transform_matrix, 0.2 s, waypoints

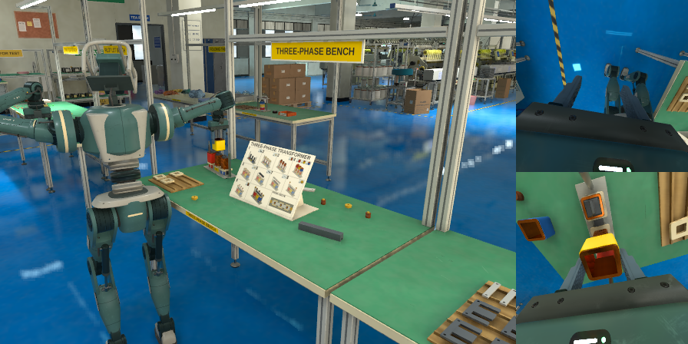R 248 -605 990, 1 0 -100, -2 100 0, 59. L 318 288 1124, 0 0 -100, 0 -100 0, 71. Base. Camera -1772 354 1506, 81 -49 -30, -52 -85 0
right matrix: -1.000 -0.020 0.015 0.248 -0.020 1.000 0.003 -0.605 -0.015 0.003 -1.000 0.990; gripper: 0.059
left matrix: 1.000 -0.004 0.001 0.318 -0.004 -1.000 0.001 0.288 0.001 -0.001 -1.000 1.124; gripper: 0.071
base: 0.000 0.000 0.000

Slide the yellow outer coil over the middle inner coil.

right matrix: -1.000 -0.020 0.015 0.248 -0.020 1.000 0.003 -0.603 -0.015 0.002 -1.000 0.986; gripper: 0.052
left matrix: 1.000 -0.004 0.002 0.318 -0.004 -1.000 0.001 0.289 0.002 -0.001 -1.000 1.124
